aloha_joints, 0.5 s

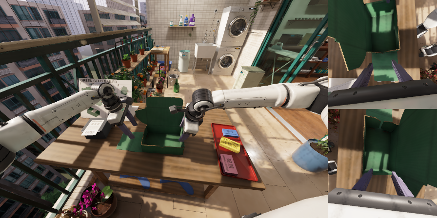R joints 98 56 -107 118 -107 69 2, 474 -231 923, 31 2 -95, 86 -44 26, 70. L joints 82 12 -83 59 -88 79 -63, 574 8 918, 0 -28 -96, -95 31 -9, 70. Torso joints 384. Base. Head -18 38. Camera 151 -27 1366, 75 -24 -62, -31 -95 0
[1.427, 0.204, -1.449, 1.027, -1.540, 1.376, -1.102, 0.55, 1.708, 0.972, -1.870, 2.060, -1.867, 1.211, 0.035, 0.55, 0.384, 0.000, 0.000, 0.000, -0.314, 0.665]

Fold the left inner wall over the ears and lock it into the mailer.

[1.403, 0.453, -1.557, 1.290, -1.849, 1.135, -0.945, 0.47, 1.578, 1.095, -1.819, 1.860, -1.478, 1.021, -0.465, 0.58, 0.385, 0.000, 0.000, 0.000, -0.312, 0.664]
